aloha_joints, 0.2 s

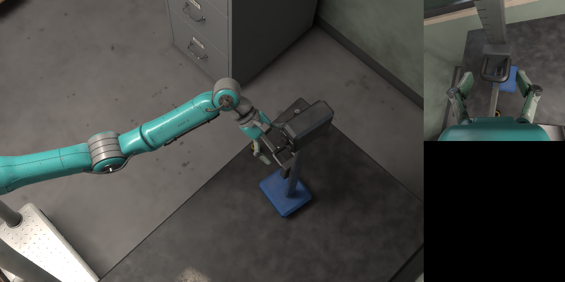R joints 27 72 46 -39 -83 58, 1055 -540 265, 14 -77 -62, -98 -4 -17, 84. Camera 503 -908 1841, 25 31 -92, 72 -69 -3
[0.465, 1.259, 0.803, -0.679, -1.445, 1.009, 0.88]

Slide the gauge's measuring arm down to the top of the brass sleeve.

[0.480, 1.274, 0.738, -0.674, -1.393, 1.029, 0.88]
